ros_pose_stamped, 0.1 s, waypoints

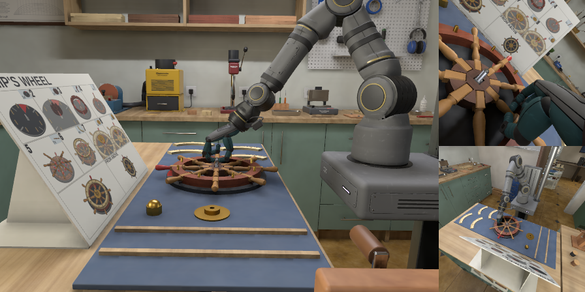R 470 -69 29, 7 1 -100, 100 0 7, 0, tips 15 29 90, 15 46 92, 5 38 53. Base. Camera 450 808 268, 1 -98 -21, -100 -2 1
pose: {position: {x: 0.4696, y: -0.0689, z: 0.0285}, orientation: {x: 0.707, y: 0.706, z: 0.028, w: 0.019}}
gripper: {position: 0.0000}
thumb: {thumb_x: 0.0149, thumb_y: 0.0293, thumb_z: 0.0902}
index: {index_x: 0.0155, index_y: 0.0463, index_z: 0.0920}
middle: {middle_x: 0.0054, middle_y: 0.0375, middle_z: 0.0528}
base: {forward: 0.0000, left: 0.0000, turn_left: 0.000}

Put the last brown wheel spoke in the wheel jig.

pose: {position: {x: 0.4697, y: -0.0688, z: 0.0269}, orientation: {x: 0.707, y: 0.706, z: 0.028, w: 0.019}}
gripper: {position: 0.0004}
thumb: {thumb_x: 0.0150, thumb_y: 0.0351, thumb_z: 0.0875}
index: {index_x: 0.0161, index_y: 0.0409, index_z: 0.0892}
middle: {middle_x: 0.0054, middle_y: 0.0376, middle_z: 0.0528}
base: {forward: 0.0003, left: -0.0008, turn_left: 0.001}
